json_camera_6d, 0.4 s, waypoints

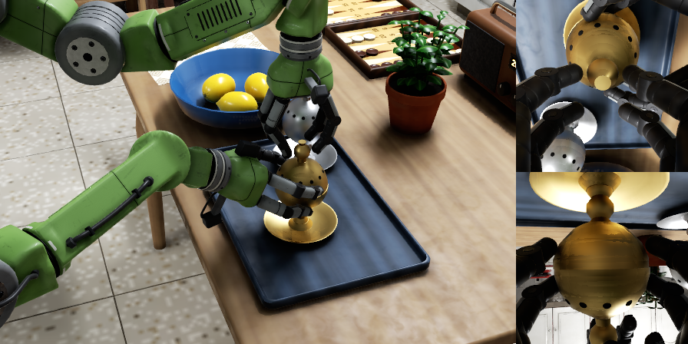R 56 22 1116, 75 15 65, -51 -49 71, 71, tips 19 -43 146, 18 43 147, -18 44 146, -18 -44 146. L 62 -48 1097, 1 82 58, -96 16 -21, 31, tips 19 24 147, 18 -24 147, -18 -23 146, -18 23 147. Camera 754, -1 -82 -58
{"right": {"position": [0.056, 0.022, 1.116], "rotation": [-0.420, 0.859, 0.293, -0.512, -0.491, 0.705], "gripper": 0.071, "thumb": [0.019, -0.043, 0.146], "index": [0.018, 0.043, 0.147], "middle": [-0.018, 0.044, 0.146], "ring": [-0.018, -0.044, 0.146]}, "left": {"position": [0.062, -0.048, 1.097], "rotation": [0.263, 0.553, -0.791, -0.965, 0.160, -0.208], "gripper": 0.031, "thumb": [0.019, 0.024, 0.147], "index": [0.018, -0.024, 0.147], "middle": [-0.018, -0.023, 0.146], "ring": [-0.018, 0.023, 0.147]}}

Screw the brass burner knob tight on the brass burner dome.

{"right": {"position": [0.056, 0.022, 1.117], "rotation": [-0.422, 0.858, 0.292, -0.512, -0.491, 0.705], "gripper": 0.070, "thumb": [0.019, -0.043, 0.146], "index": [0.018, 0.043, 0.146], "middle": [-0.018, 0.004, 0.136], "ring": [-0.018, -0.004, 0.136]}, "left": {"position": [0.063, -0.047, 1.098], "rotation": [0.248, 0.556, -0.793, -0.969, 0.149, -0.198], "gripper": 0.022, "thumb": [0.019, 0.018, 0.146], "index": [0.018, -0.019, 0.147], "middle": [-0.018, -0.019, 0.146], "ring": [-0.018, 0.018, 0.147]}}
